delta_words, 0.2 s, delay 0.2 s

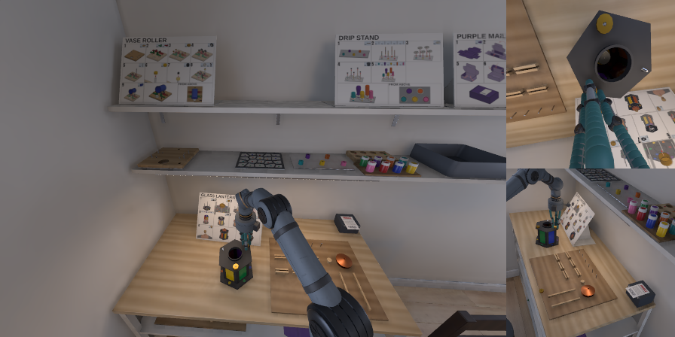R -36 762 596, 0 100 0, -87 0 -50, 24. Base. Camera 918, 0 47 89, 100 0 0

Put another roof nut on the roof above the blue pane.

R right 1 away 1 ccw 2 open 15
